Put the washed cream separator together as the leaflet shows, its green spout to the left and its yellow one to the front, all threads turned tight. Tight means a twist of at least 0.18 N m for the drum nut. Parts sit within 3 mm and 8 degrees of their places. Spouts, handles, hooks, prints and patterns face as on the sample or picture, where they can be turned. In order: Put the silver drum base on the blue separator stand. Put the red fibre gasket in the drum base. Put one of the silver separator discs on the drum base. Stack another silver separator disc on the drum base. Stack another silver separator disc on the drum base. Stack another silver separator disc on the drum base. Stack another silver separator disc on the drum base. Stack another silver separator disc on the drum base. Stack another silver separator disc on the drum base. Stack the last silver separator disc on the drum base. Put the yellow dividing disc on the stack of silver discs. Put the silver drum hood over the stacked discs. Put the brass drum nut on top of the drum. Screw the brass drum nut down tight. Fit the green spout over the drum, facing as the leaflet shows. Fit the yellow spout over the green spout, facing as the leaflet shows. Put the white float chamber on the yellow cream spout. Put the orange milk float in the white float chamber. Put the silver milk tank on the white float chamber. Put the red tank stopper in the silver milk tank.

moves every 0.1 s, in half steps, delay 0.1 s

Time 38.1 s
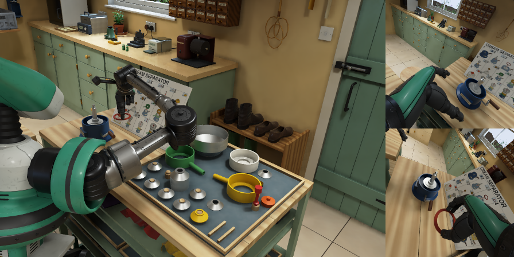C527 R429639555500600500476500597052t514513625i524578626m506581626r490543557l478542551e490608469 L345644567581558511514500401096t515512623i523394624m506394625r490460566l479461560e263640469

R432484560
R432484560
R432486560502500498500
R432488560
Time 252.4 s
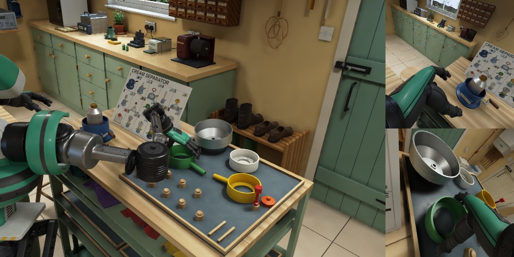C527 R494677532500600499600500501096t515481618i521617615m504620615r488619614l472614595e474630447 L345644567580558511514500401086t515504624i524403625m506403626r490459566l478461560e247663501

Rt500502501i500496503m500498502r500497502l500499501
Rt501504502i500495503m500497502r500497502l500498501
Rt501505502i500494503m500496502r500497502l500498502
Rt500506502i500494503r500497502l500498501
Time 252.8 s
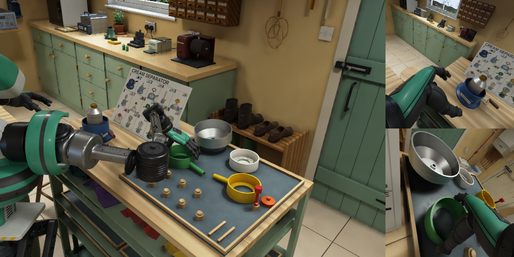C527 R493677532501600499600499501096t515481619i521616617m504617617r488615616l472611597e474630447 L345644567581558511514500401086t515504624i524403625m506403626r490459566l478461560e247663501

Rt500507503i500493504m500497502l500498501
Rt500508503i500492504m500497502r500498501l500498501
Rt500510503i500490504m500497502r500498501l500499501
Rt500512504i500489505m500496502r500498502l500499501
Rt500513504i500488505m500495502r500498502l500498502
